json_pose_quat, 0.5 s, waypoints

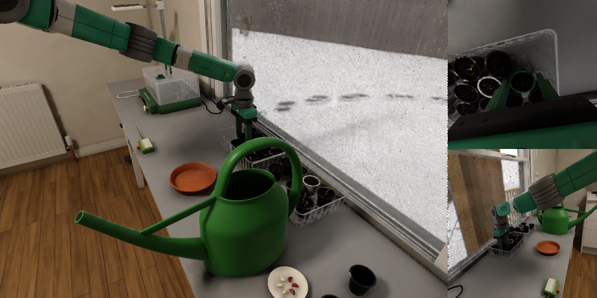R 601 -10 849, 0 0 -100, 0 100 0, 57. Camera 142 -794 1375, 36 76 -54, 89 -45 -3
{"arm": {"position": [0.601, -0.010, 0.849], "rotation": [0.001, 0.002, 1.000, -0.002], "gripper": 0.057}}

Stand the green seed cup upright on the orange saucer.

{"arm": {"position": [0.601, -0.011, 0.841], "rotation": [0.003, 0.001, 1.000, -0.001], "gripper": 0.054}}
